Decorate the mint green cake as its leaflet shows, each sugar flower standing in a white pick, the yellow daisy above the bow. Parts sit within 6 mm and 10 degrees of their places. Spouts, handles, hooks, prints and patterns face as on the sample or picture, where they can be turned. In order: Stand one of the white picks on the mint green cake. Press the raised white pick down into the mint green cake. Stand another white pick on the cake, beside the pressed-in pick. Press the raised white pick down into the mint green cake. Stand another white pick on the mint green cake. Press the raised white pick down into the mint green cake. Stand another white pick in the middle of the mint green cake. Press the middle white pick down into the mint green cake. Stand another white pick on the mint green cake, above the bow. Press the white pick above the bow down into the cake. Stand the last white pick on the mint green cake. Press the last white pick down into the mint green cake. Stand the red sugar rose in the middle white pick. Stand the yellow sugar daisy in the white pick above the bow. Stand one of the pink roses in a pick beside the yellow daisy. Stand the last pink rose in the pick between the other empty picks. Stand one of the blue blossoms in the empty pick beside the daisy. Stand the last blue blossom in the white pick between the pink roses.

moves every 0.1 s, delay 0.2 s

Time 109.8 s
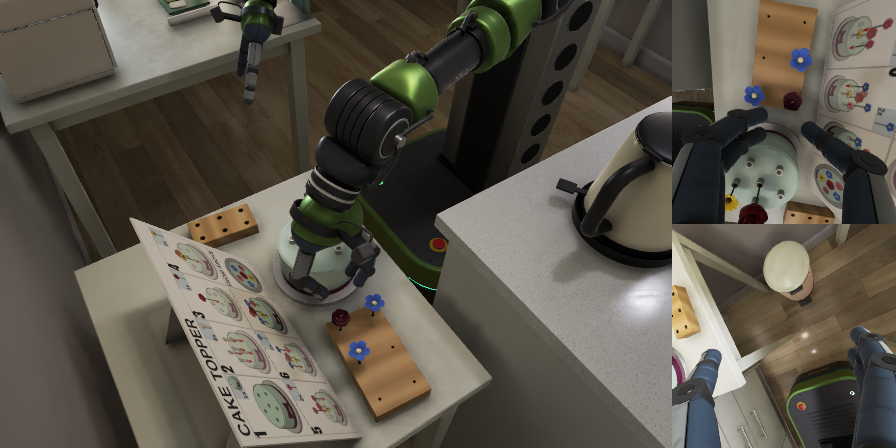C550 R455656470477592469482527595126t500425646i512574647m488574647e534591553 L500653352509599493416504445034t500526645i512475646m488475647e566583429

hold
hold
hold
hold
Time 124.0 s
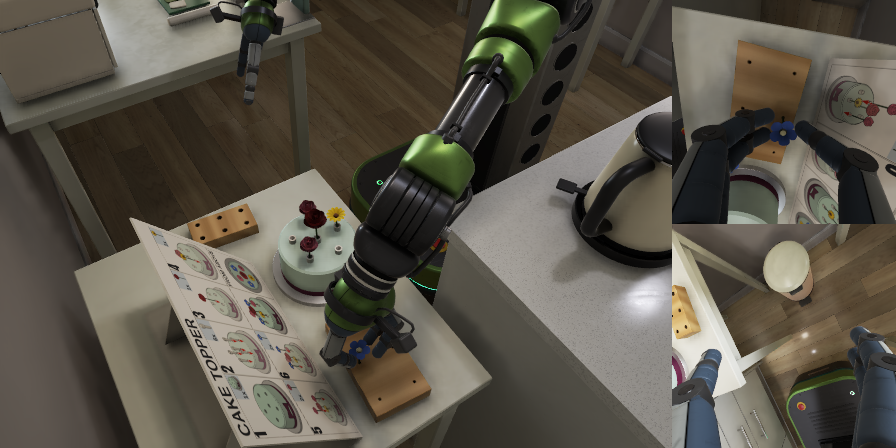C550 R455656470476592469482527595126t500425646i512574647m488574647e534591553 L508664334505600496419502441022t500520646i512482646m488480647e562576414

hold
hold
L501494501
L501489501
L501483501
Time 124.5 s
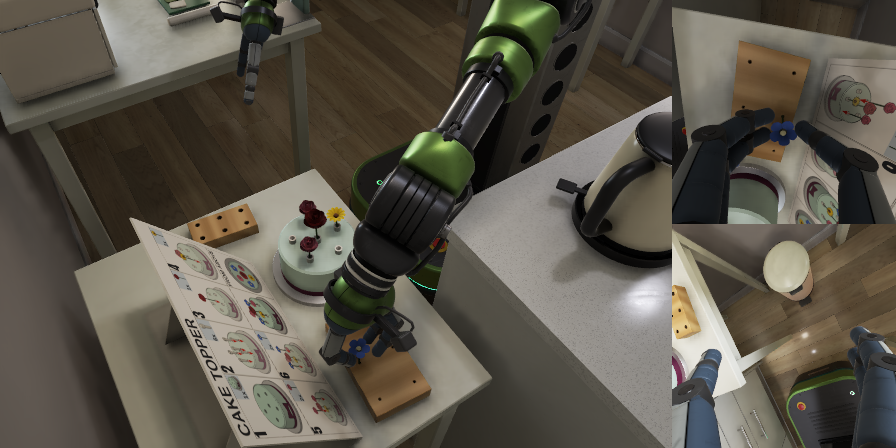C550 R455656470476592469482527595126t500425646i512574647m488574647e534591553 L507664334505600496419502441022t500520646i512482646m488480647e562576415

L501479502
L499473507500501500500
L497469514500502500500
L495469528500503499500
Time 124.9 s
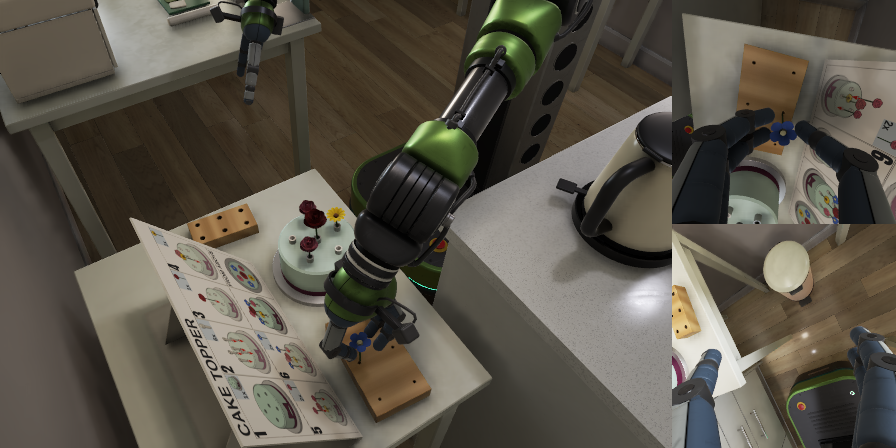C550 R455656470476592469482527595126t500425646i512574647m488574647e534591553 L507658335505600496419502441022t500520646i512482646m488480647e564578417

L493471541500503499500
L492476551500503500500
L491480556500503500500
L491484556500503500500
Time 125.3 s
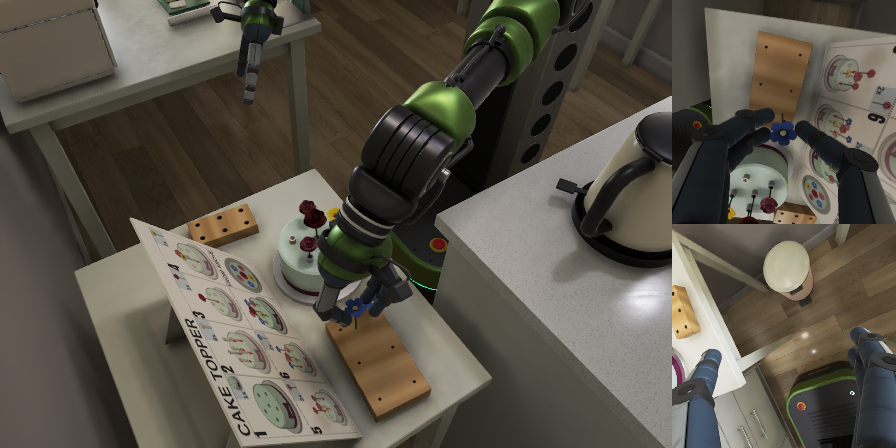C550 R455656470476592469482527595126t500425646i512574647m488574647e534591553 L505648346506600495417502444022t500520646i512482646m488480647e568583428

L490486555500503500500
L491489552500503500500
L492491548
L494496538501502500500
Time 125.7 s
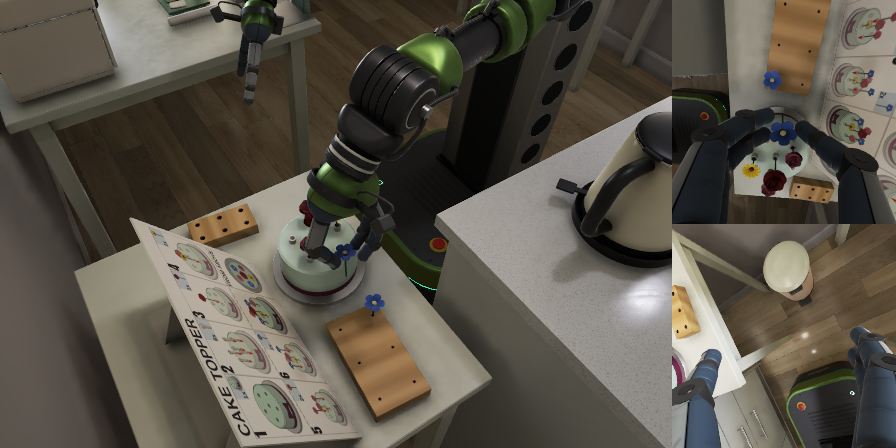C550 R455656470476592469482527595126t500425646i512574647m488574647e534591553 L501643364506600494415502447022t500520646i512482646m488480647e573588439

L496499528
L498501516
hold
hold
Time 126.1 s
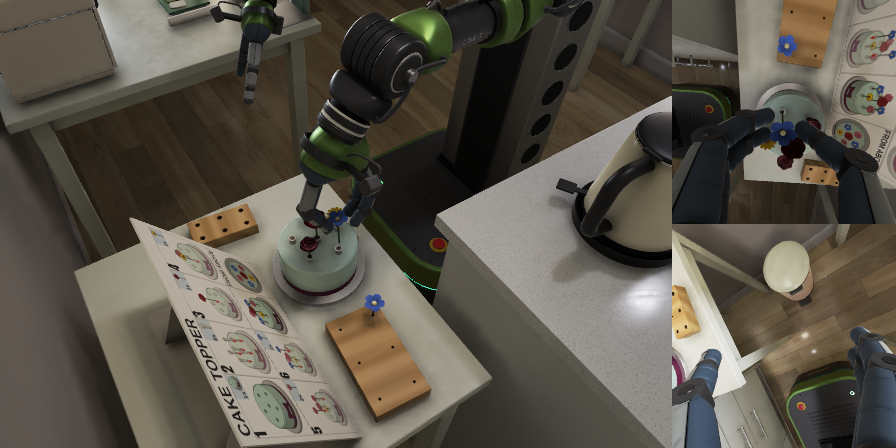C550 R455656470477592469482527595126t500425646i512574647m488574647e534591553 L500643375505600495414502449022t500520646i512482646m488480647e575589445

hold
L502502499499501503500
L504506497498501505500
L504508497498500505500
L503508499
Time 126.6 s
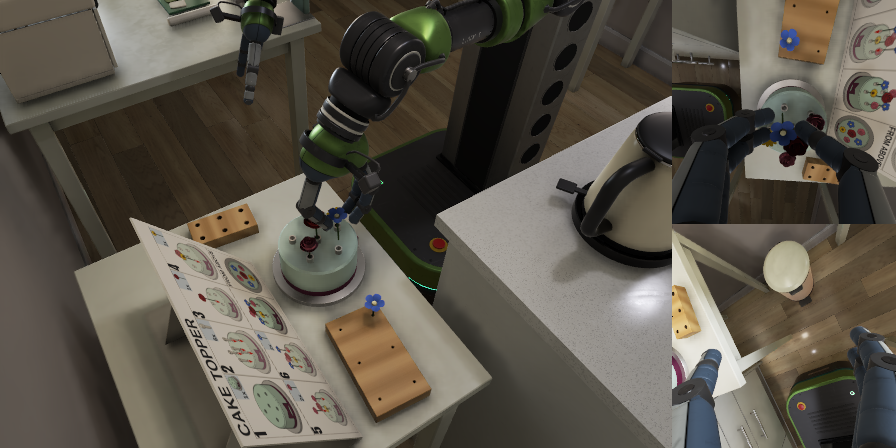C550 R455656470477592469482527595126t500425646i512574647m488574647e534591553 L500643375504600495414501449022t500520646i512482646m488480647e577589445

L502509500
L501510501
L501513501
L500514501
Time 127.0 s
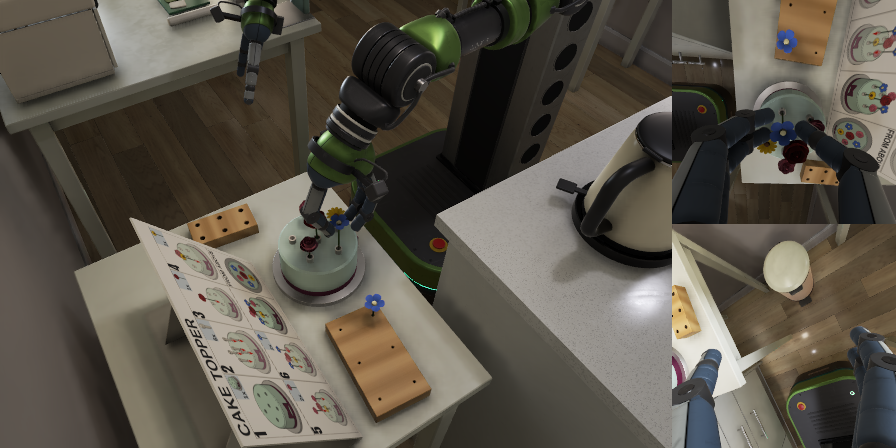C550 R455656470476592469482527595126t500425646i512574647m488574647e534591553 L500646374501600493414497449022t500520646i512482646m488480647e578590446

L500514501
L500512500
L501509500
L501507500
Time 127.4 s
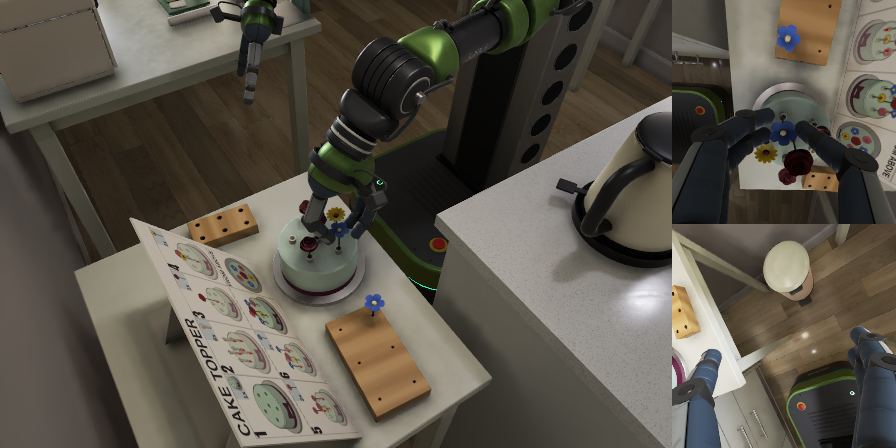C550 R455656470477592469482527595126t500425646i512574647m488574647e534591553 L500651374501600493414497449022t500520646i512482646m488480647e578590446

hold
hold
hold
hold
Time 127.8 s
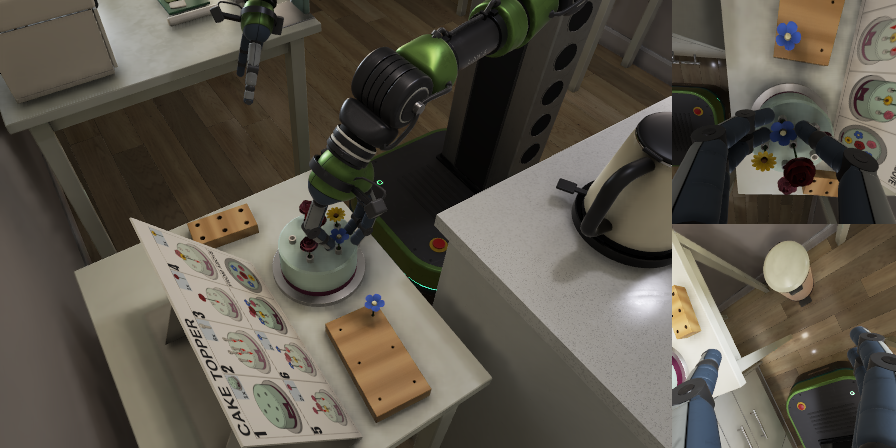C550 R455656470477592469482527595126t500425646i512574647m488574647e534591553 L500653374501600493414497449022t500520646i512482646m488480647e578590446

Lt500499500m500502499
Lt500501500m500501500
Lt500502500i500498500m500498500
Lt500503500i500497500m500497500
Lt500504500i500495500m500495500
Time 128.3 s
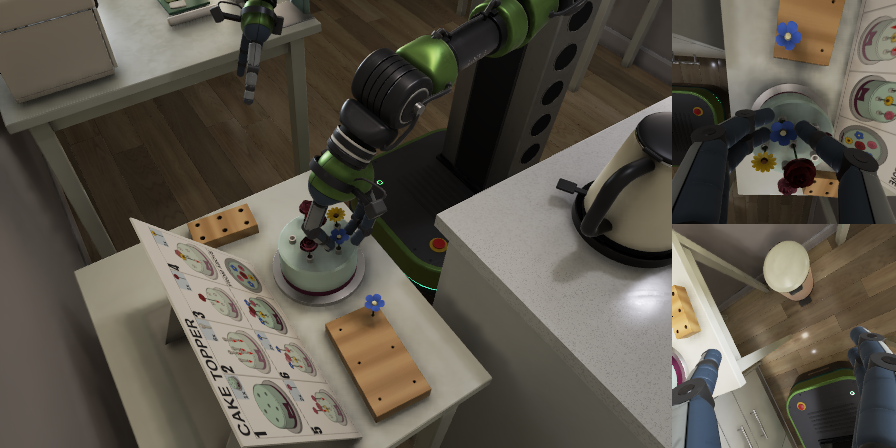C550 R455656470477592469482527595126t500425646i512574647m488574647e534591553 L500654374501600493414497449023t500521646i512482646m488480647e578590446

Lt500504500i500495500
hold
Lm500499499
Lm500500499
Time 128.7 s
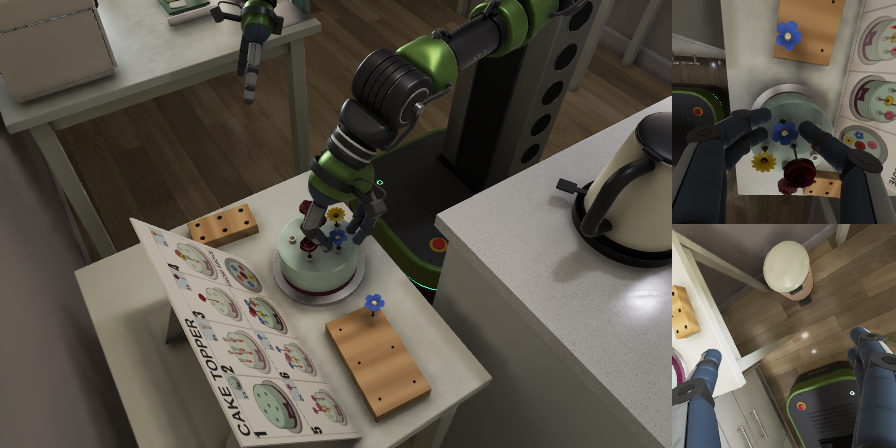C550 R455656470477592469482527595126t500425646i512574647m488574647e534591553 L500654374501600493414497449031t500525646i512477646m488475647e578590446

hold
L500497501
L500494501
L500488501
L501482501
L502481497500504500500
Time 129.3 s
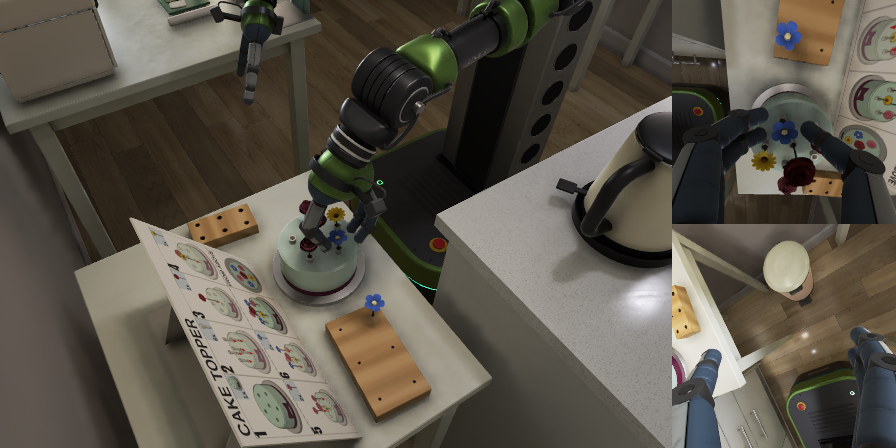C550 R455656470477592469482527595126t500425646i512574647m488574647e534591553 L500653374501600493414497449033t500526646i512476646m488475646e578590446

L506486491500510499500
L509493484500516499500
L513501478500519499500
L515507474500521498500
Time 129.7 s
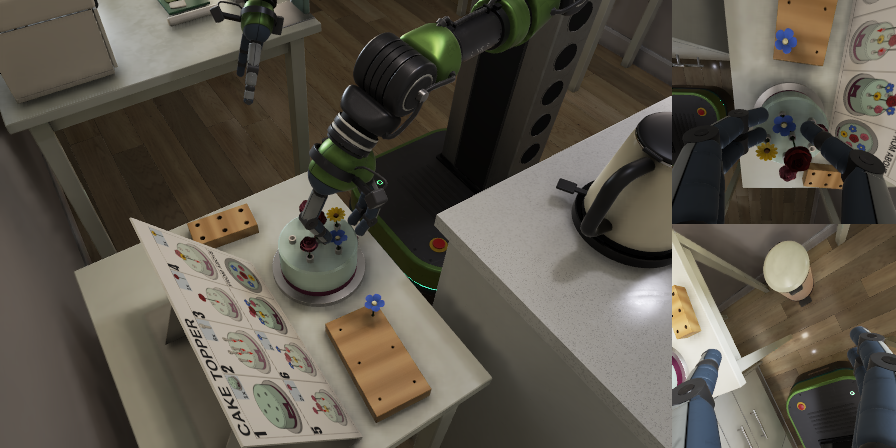C550 R455656470477592469482527595126t500425646i512574647m488574647e534591553 L501647373501600493411498454033t500526646i512476646m488475646e577589445

L516510471500521498500
L516513471500522498500
L516514471500522498500
L515515475500520499500
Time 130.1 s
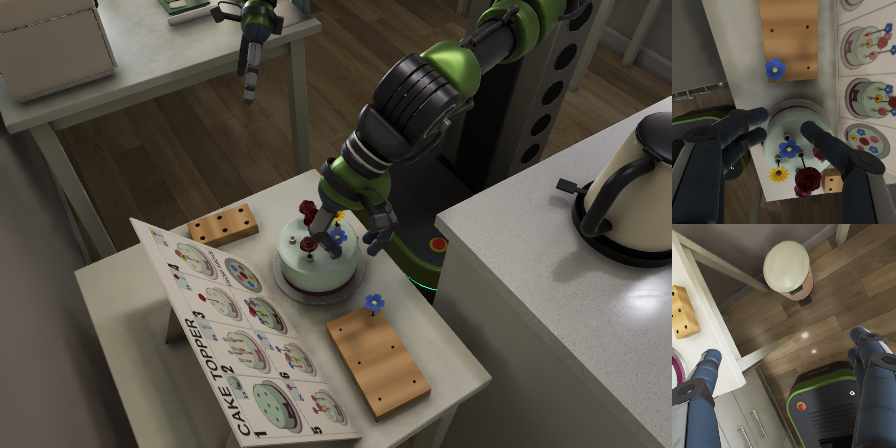C550 R455656470477592469482527595126t500425646i512574647m488574647e534591553 L506650364501600493403500476033t500526646i512476646m488475646e575588439

L512514480500517499500
L508511487500513499500
hold
hold
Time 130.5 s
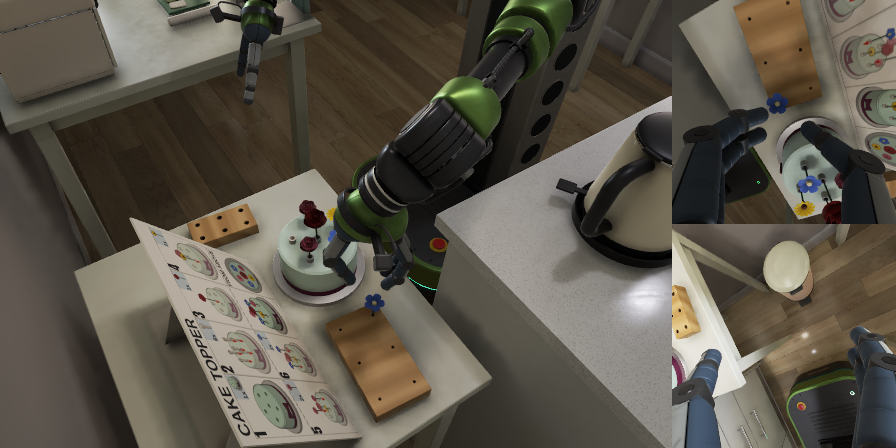C550 R455656470476592469482527595126t500425646i512574647m488574647e534591553 L511655356501600494400501499033t500526646i512476646m488475646e573586431

hold
L501499501
hold
L501500500499501500500t500501499i500498500m500499500
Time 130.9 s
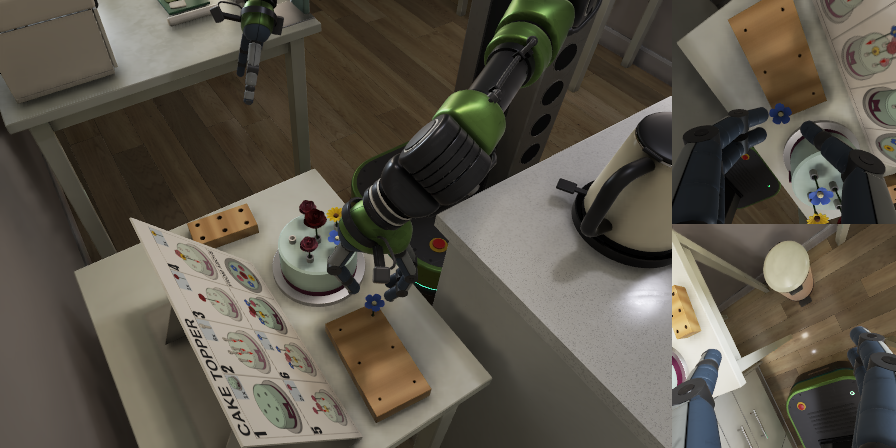C550 R455656470476592469482527595126t500425646i512574647m488574647e534591553 L511656355502600493400502503033t500526646i512476646m488475646e573585430

L502505498499506500500
L503511497500511500500t500501500
L503516496500512500500
L502518496500510500500
L502518498
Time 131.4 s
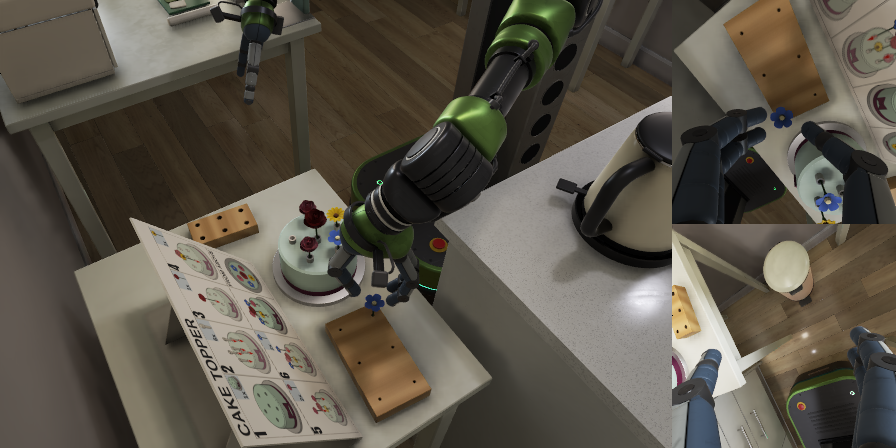C550 R455656470476592469482527595126t500425646i512574647m488574647e534591553 L512659354501600493401502512035t500527645i512474646m488474646e572584428

L501516500
L501510501
hold
hold
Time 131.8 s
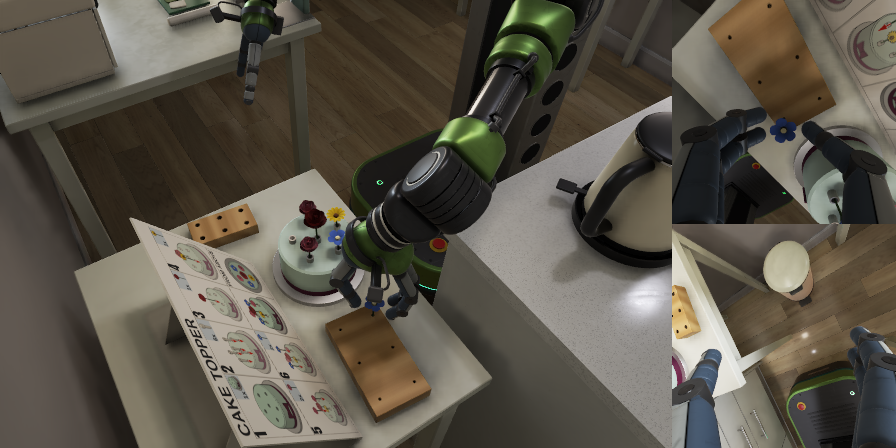C550 R455656470476592469482527595126t500425646i512574647m488574647e534591553 L512665353501600493402502517036t500527646i512474646m488474646e571583425

hold
Lt500495500i500504500m500504500
Li500505500
Lt500495500m500504500
Lt500495500i500505500m500504500
Lt500495500i500505500m500504500
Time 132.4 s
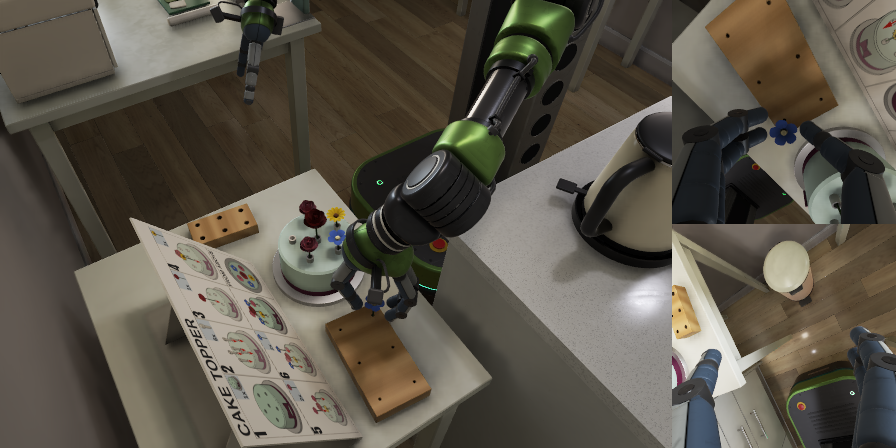C550 R455656470476592469482527595126t500425646i512574647m488574647e534591553 L512665353501600493402502517029t500523646i512477646m488477646e571583425

Lm500504500
Lt500498499i500500499m500501500
Li500499500
Lt500499499i500498500
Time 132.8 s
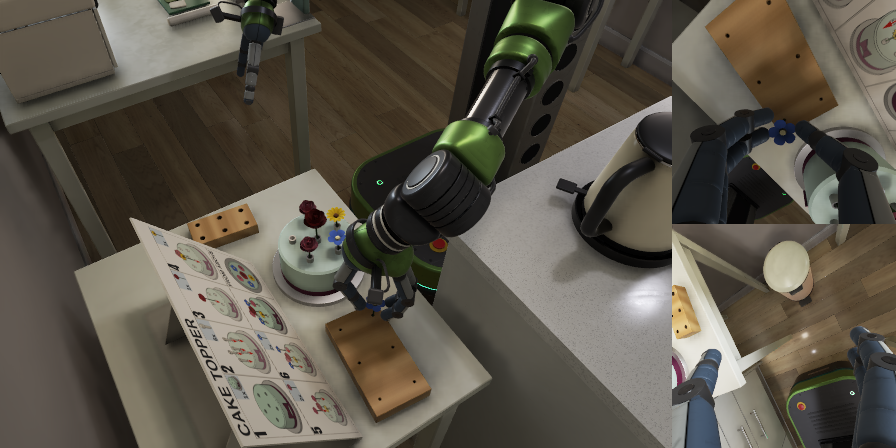C550 R455656470476592469482527595126t500425646i512574647m488574647e534591553 L512665353501600493402502517022t500520646i512482646m488478647e571583425

L500498501t500498499i500500501m500504499
L500497501
L500495501
L500495501
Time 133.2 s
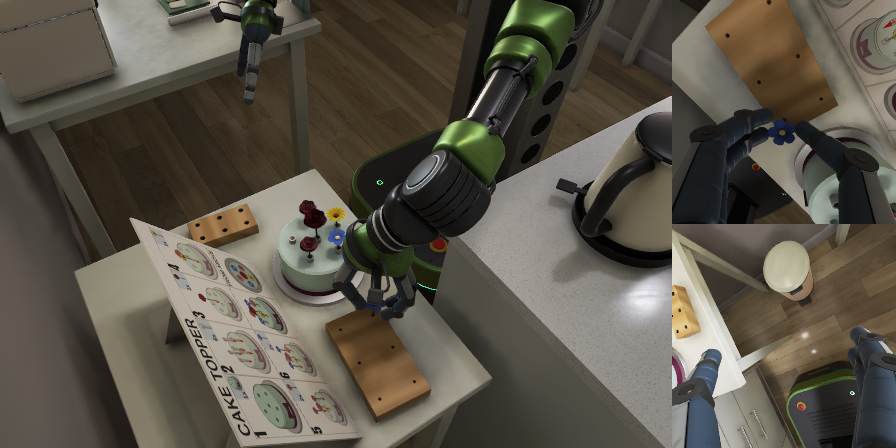C550 R455656470476592469482527595126t500425646i512574647m488574647e534591553 L512665353501600493402502517023t500520645i512481647m488478647e571583425

hold
hold
hold
L501494500
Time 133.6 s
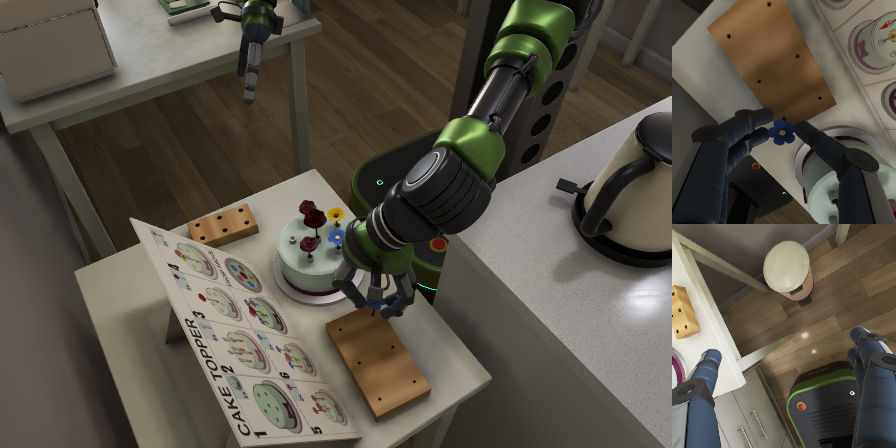C550 R455656470476592469482527595126t500425646i512574647m488574647e534591553 L512664353501600493402502517023t500520645i512481647m488478647e571583425

L501489500
L501483500
L499479501500501501500
L495475504498507502500
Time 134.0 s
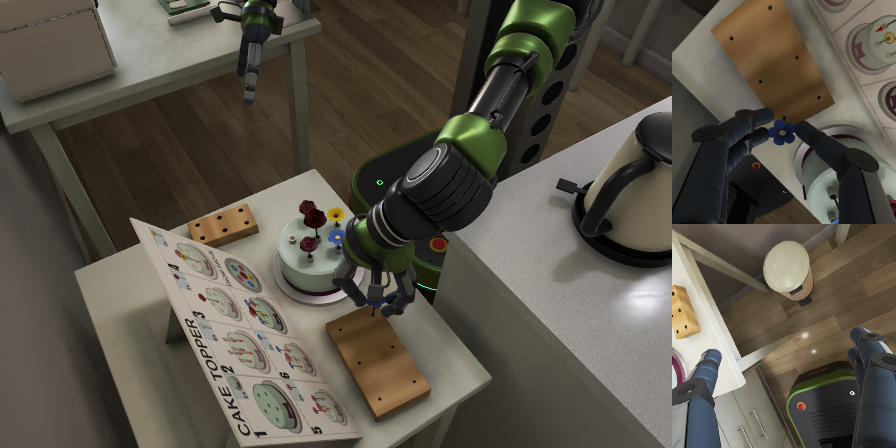C550 R455656470476592469482527595126t500425646i512574647m488574647e534591553 L512662353501600493402502517023t500520645i512481647m488478647e572584426

L489473506496514503500
L484472509494520503500
L481472510494522503500
L480472511494523503500
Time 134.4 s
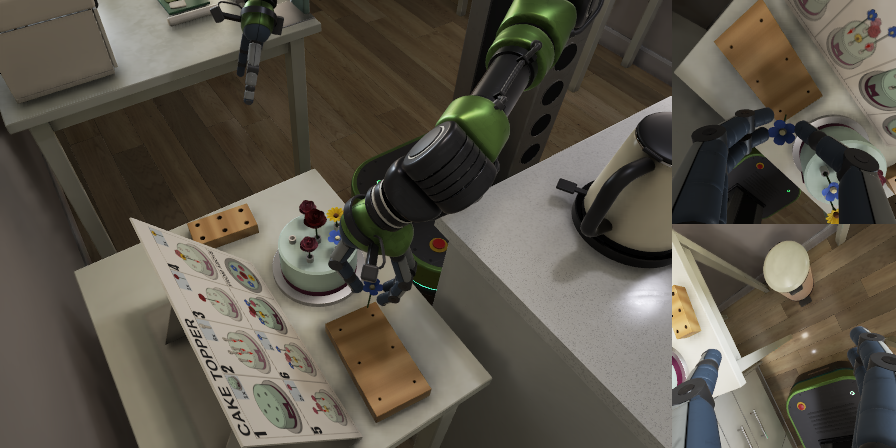C550 R455656470476592469482527595126t500425646i512574647m488574647e534591553 L509653354497599489404500529023t500520645i512481647m488478647e572584428

L479473511495523503500
L479473511495523503500
L478475512496522502500
L478476514496522501500
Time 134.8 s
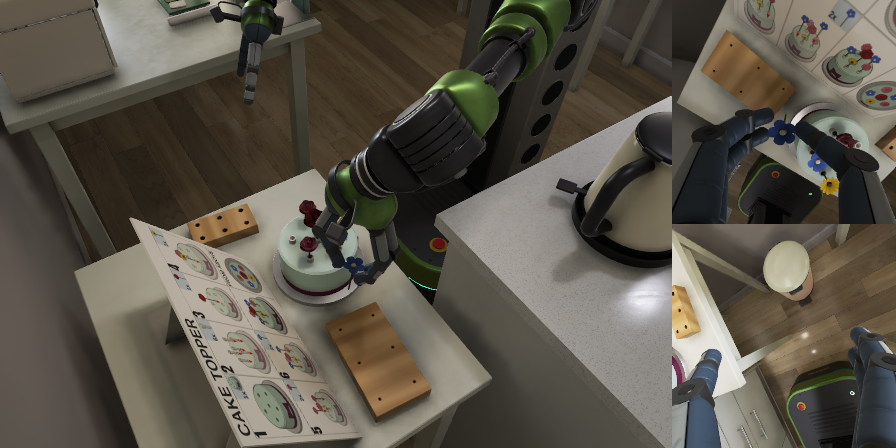C550 R455656470476592469482527595126t500425646i512574647m488574647e534591553 L502644357490598484415500553023t500520645i512481647m488478647e570584428

L479478515497522500500
L479480517497522499500
L480483519498522499500
L481487521499522498500
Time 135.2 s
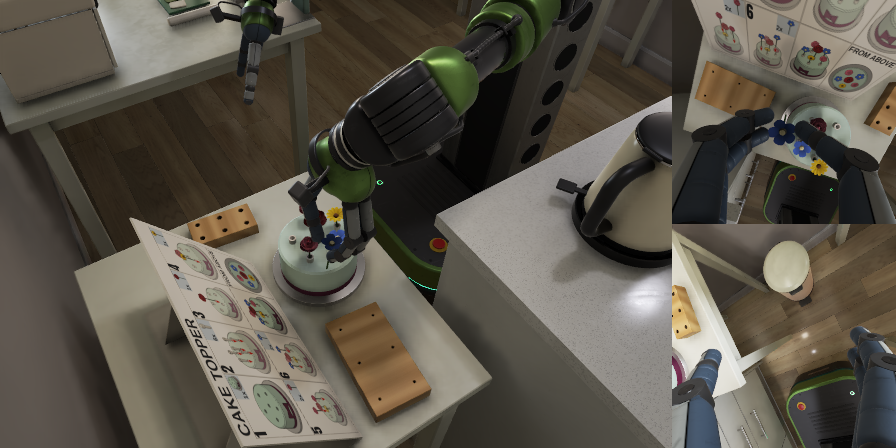C550 R455656470476592469482527595126t500425646i512574647m488574647e534591553 L495637362486598483432503573023t500520645i512481647m488478647e567583427

L481490523500523497500
L482495526501523496500
L483499528502522496500
L485503528502522495500
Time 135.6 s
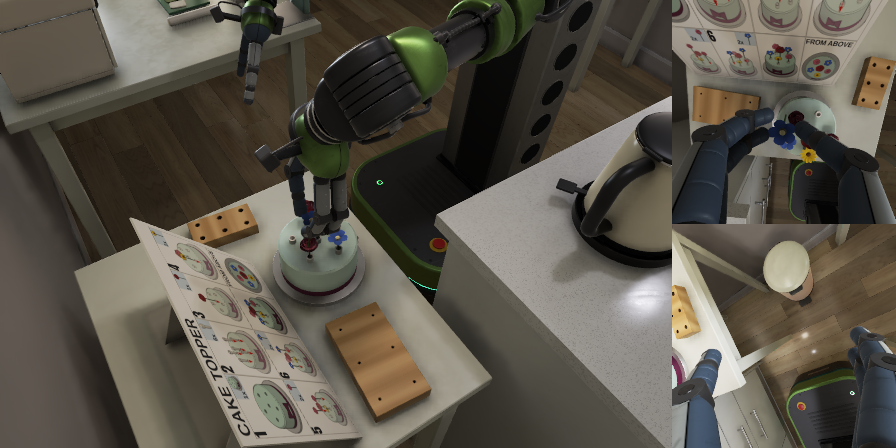C550 R455656470476592469482527595126t500425646i512574647m488574647e534591553 L488634369485598486453505588023t500520645i512481647m488478647e562581426

L487507526503522494500
L489512521503522494500
L491516517503522494500
L494518511503520494500
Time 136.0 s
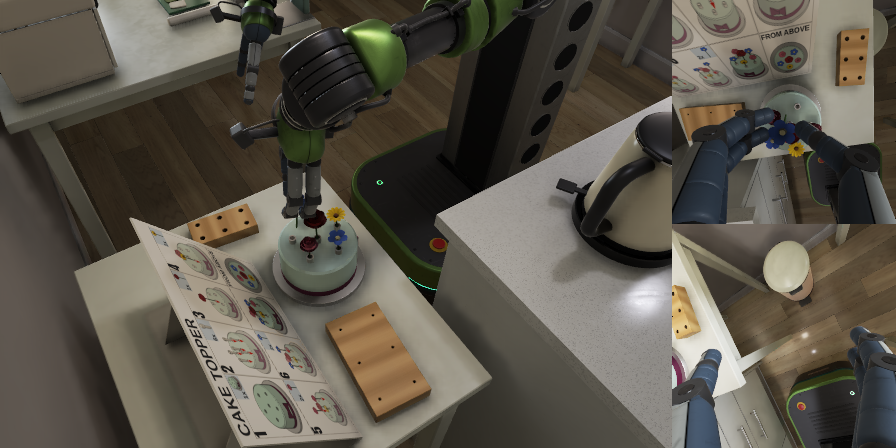C550 R455656470476592469482527595126t500425646i512574647m488574647e534591553 L483636377488599492477505597023t500520645i512481647m488478647e556578425

L496518508503517495500
L499513504502511497500
hold
hold
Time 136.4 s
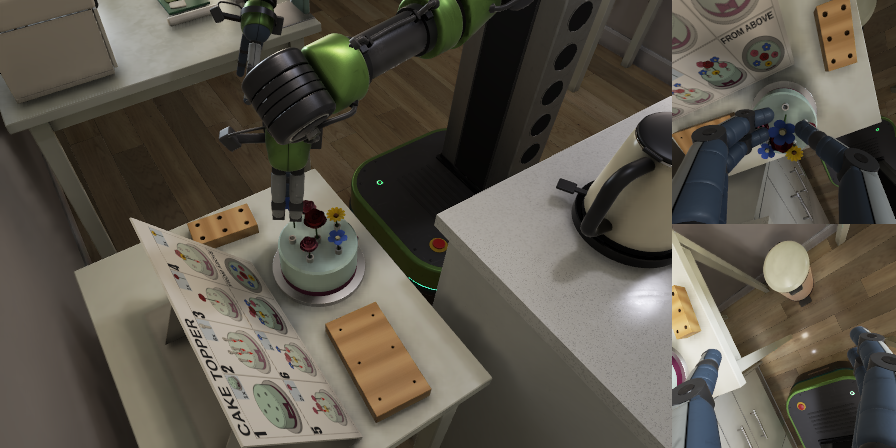C550 R455656470477592469482527595126t500425646i512574647m488574647e534591553 L481642380493600498498502600023t500520645i512481647m488478647e549573421

hold
hold
L498503502496500500500
L496506502493500500500
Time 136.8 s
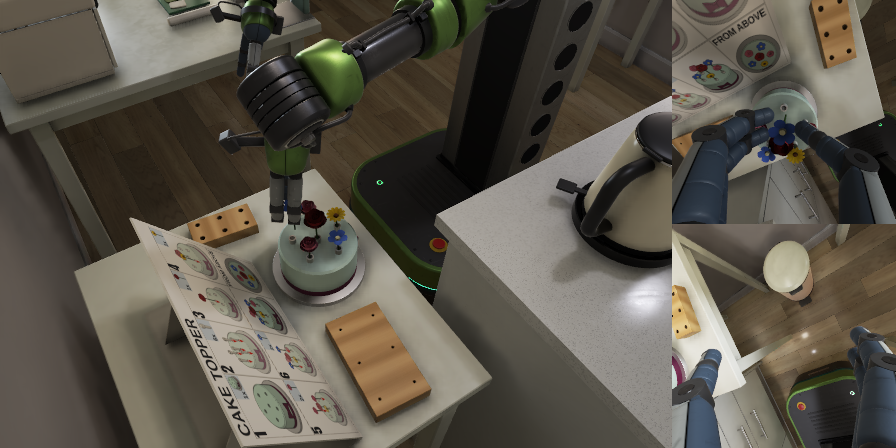C550 R455656470476592469482527595126t500425646i512574647m488574647e534591553 L481643380493600498499502600023t500520645i512481647m488478647e549573421

L496508503493500500500
L498507501
L500508501
L501510501
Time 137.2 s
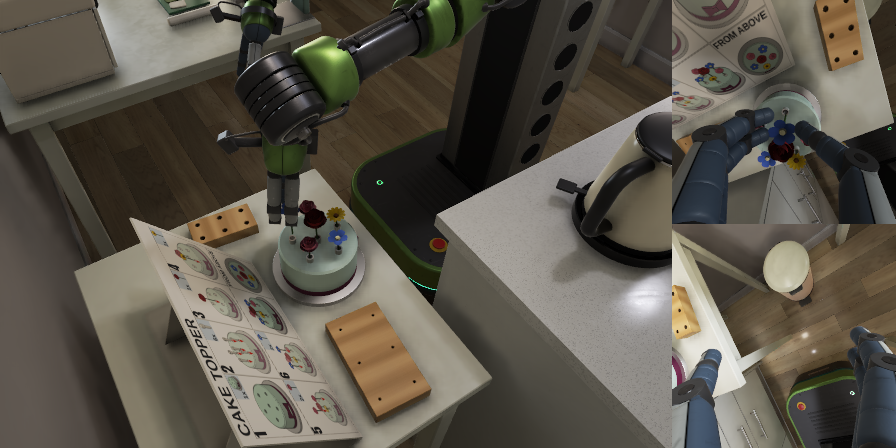C550 R455656470477592469482527595126t500425646i512574647m488574647e534591553 L480645381493599492499508600023t500520645i512481647m488478647e549574423

L501513501
L501514501
L500514500
L500512500
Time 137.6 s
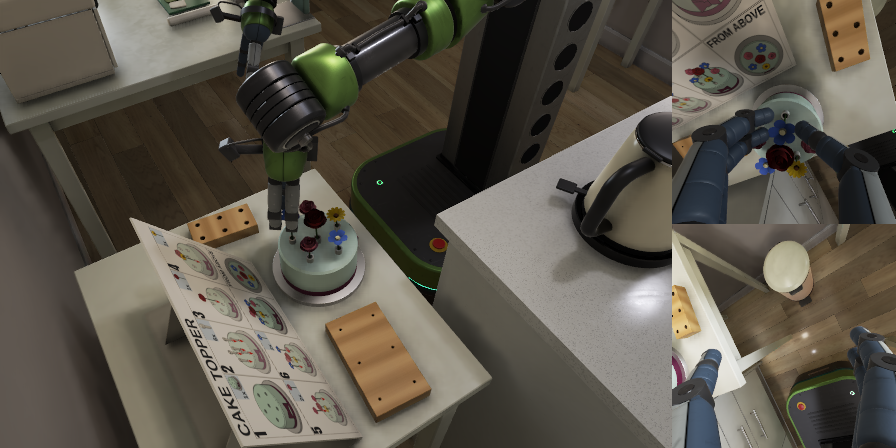C550 R455656470477592469482527595126t500425646i512574647m488574647e534591553 L480649381493599491499509600023t500520645i512481647m488478647e549574423

L501509501
L501507501
hold
hold
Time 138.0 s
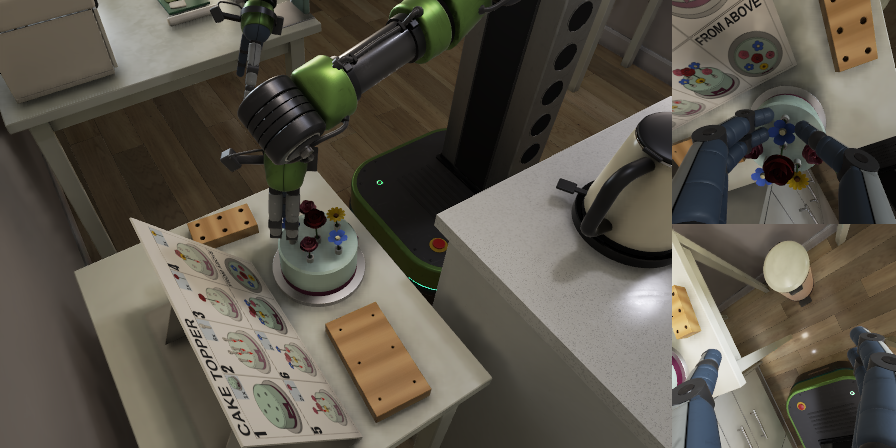C550 R455656470477592469482527595126t500425646i512574647m488574647e534591553 L480653381493599491499509600023t500520645i512481647m488478647e548573422

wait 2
Lt500499500m500502499
Lm500501500
Lt500501500i500499500m500499500
Lt500502500i500497500m500498500
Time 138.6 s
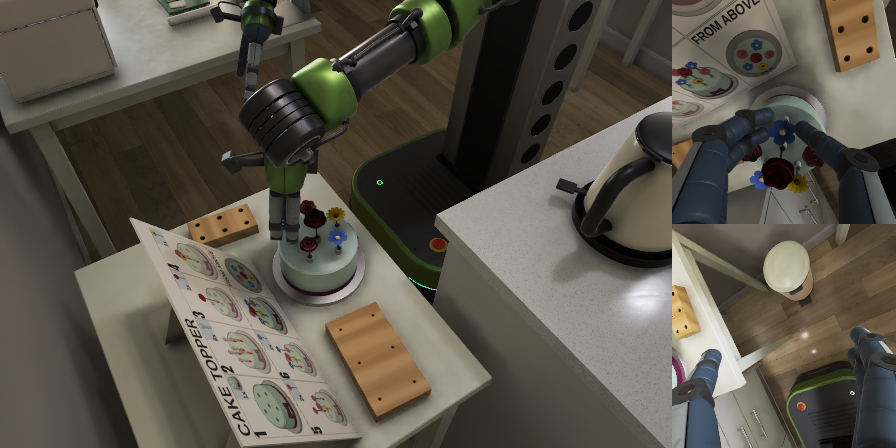C550 R455656470477592469482527595126t500425646i512574647m488574647e534591553 L480654381493599491499509600023t500520645i512481647m488478647e547573422

Lt500504500i500496500m500496500
Lt500504500i500496500m500496500
Li500496500m500499500
Lt500502500
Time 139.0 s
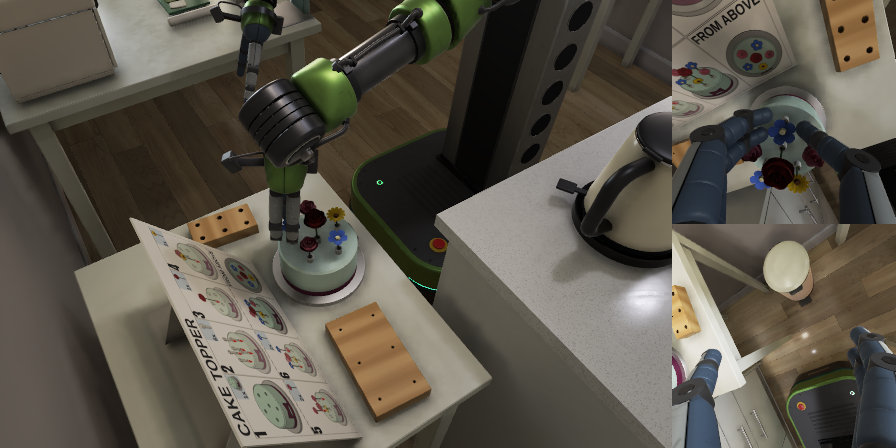C550 R455656470477592469482527595126t500425646i512574647m488574647e534591553 L480654381493599491499509600028t500522645i512479647m488475647e547573422

hold
Lt500501500
L501498501
L501495501
L501492501
L501485501
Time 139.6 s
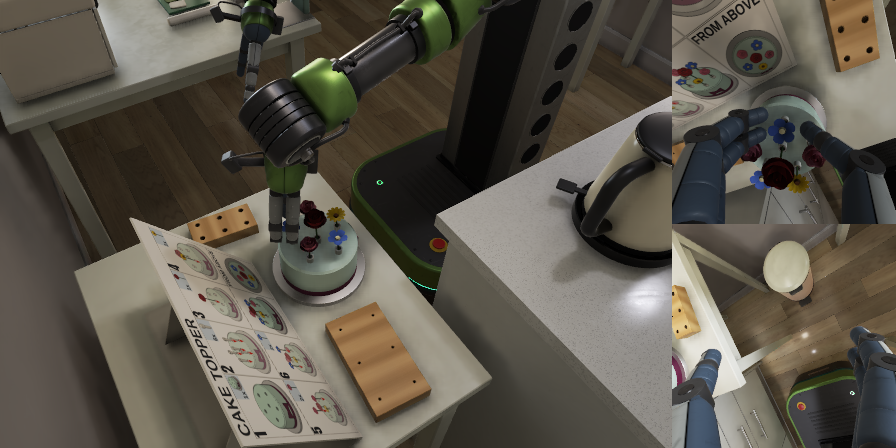C550 R455656470477592469482527595126t500425646i512574647m488574647e534591553 L480653381493599491499509600033t500525645i512476647m488475647e548573422

L501479501500499501500
L504474503499497506500
L509471505498493512500
L514470509497491516500
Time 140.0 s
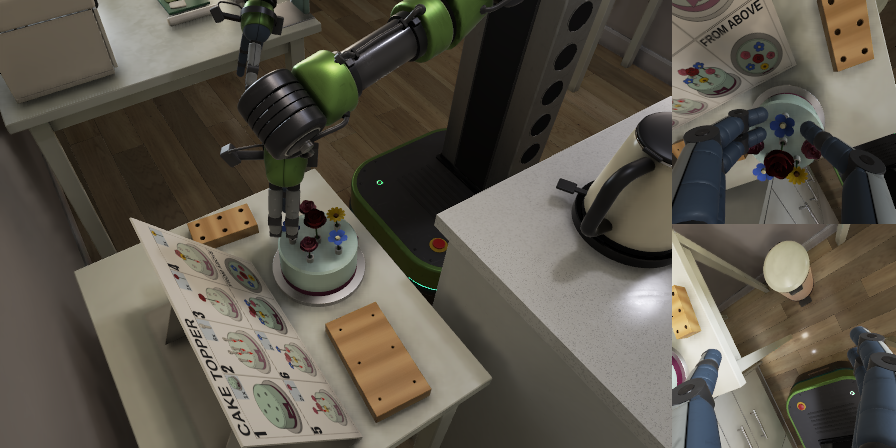C550 R455656470477592469482527595126t500425646i512574647m488574647e534591553 L480649381492599491498509600033t500525645i512476647m488475647e550575424

L518469511496490518500
L519470512496489518500
L519471513495489519500
L518472513494489519500
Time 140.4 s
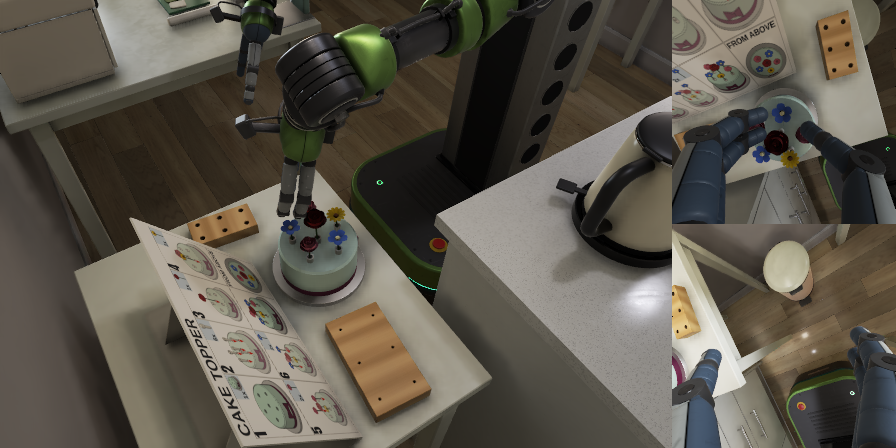C550 R455655470477592469482527595126t500425646i512574647m488574647e534591553 L484639383476596486487511599033t500525645i512476647m488475647e564584434

L518475513494490518500
L516481511494490516500
L513487509494491514500
L508493506496494510500
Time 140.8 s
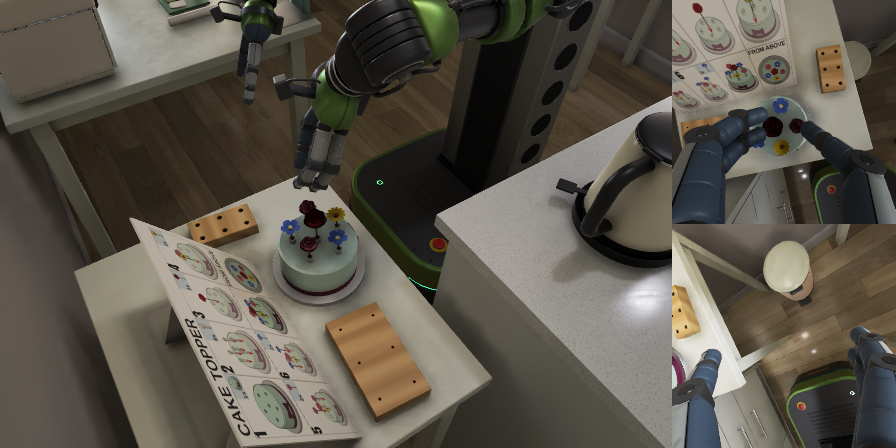C550 R455656470477592469482527595126t500425646i512574647m488574647e534591553 L489630387459588476473514595033t500525645i512476647m488475647e578590446

hold
hold
hold
hold
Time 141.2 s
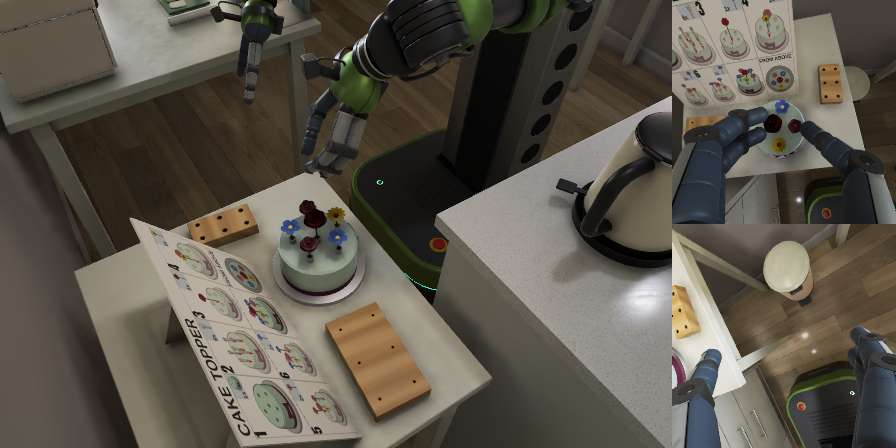C550 R455656470476592469482527595126t500425646i512574647m488574647e534591553 L491627389452582469465514592033t500525645i512476647m488475647e584591451

hold
hold
hold
hold
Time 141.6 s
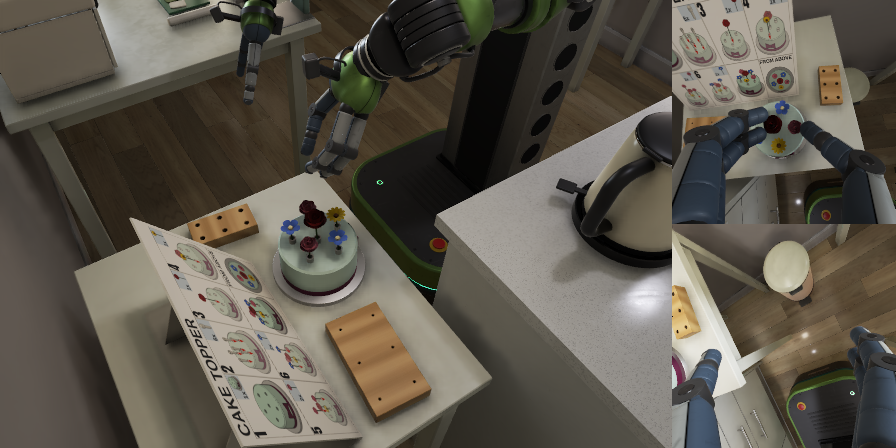C550 R455656470477592469482527595126t500425646i512574647m488574647e534591553 L491627389452582469465514592033t500525645i512476647m488475647e584591451

hold
hold
hold
hold
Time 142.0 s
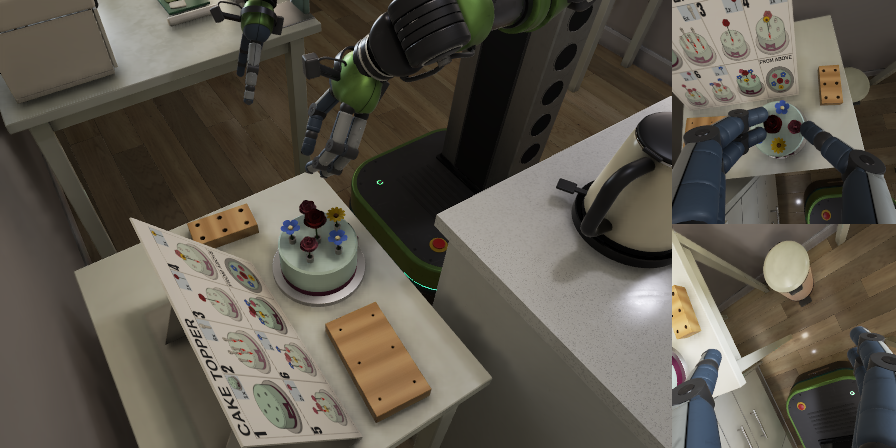C550 R455656470477592469482527595126t500425646i512574647m488574647e534591553 L491627389452582469465514592033t500525645i512476647m488475647e584591451

hold
hold
hold
hold
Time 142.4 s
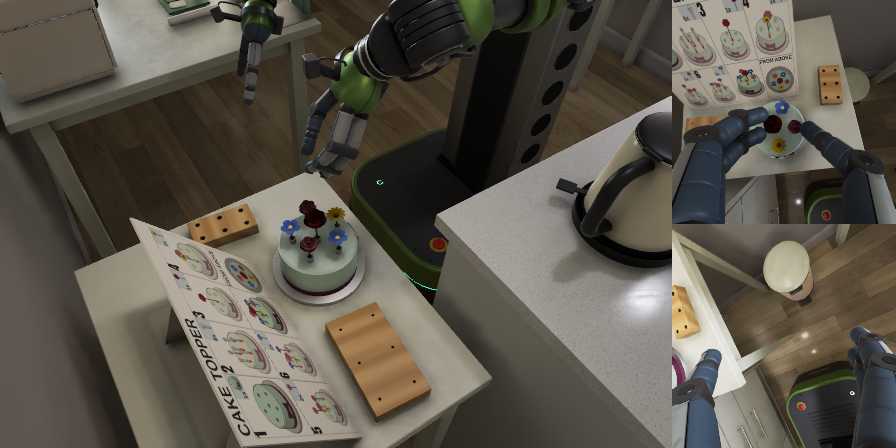C550 R455656470477592469482527595126t500425646i512574647m488574647e534591553 L491627389452582469465514592033t500525645i512476647m488475647e584591451

done
